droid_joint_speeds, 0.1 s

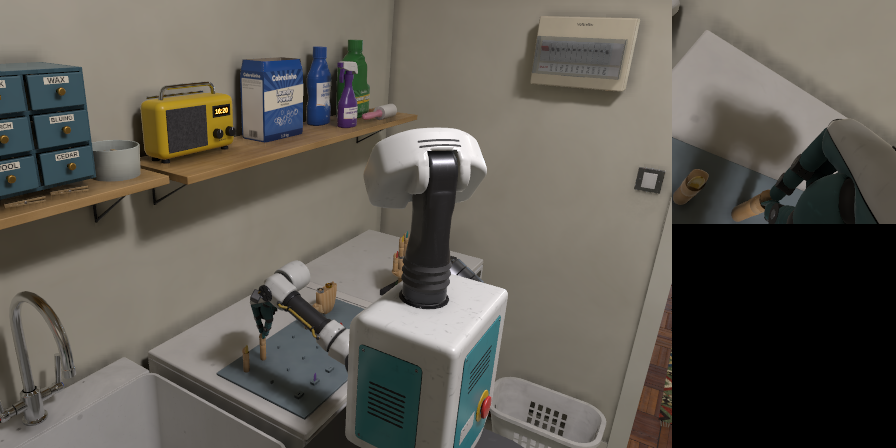R joints 32 14 79 7 -73 8, 603 -350 954, 2 0 -100, 98 -20 1, 0, tips 14 35 125, 17 51 126, 7 45 63, -10 42 56, -22 41 51. Torso joints 430. Base. Camera -276 630 1761, 52 -78 -35, -83 -56 3

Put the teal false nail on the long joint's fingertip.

[0.00, 0.00, 0.00, 0.00, 0.00, 0.00, 0.89, -0.003, 0.015, -0.001, -0.003, 0.020, -0.006, 0.000, 0.000, 0.015, 0.000, -0.002, 0.023, 0.000, -0.002, 0.011, 0.000, 0.000, 0.000, 0.00]
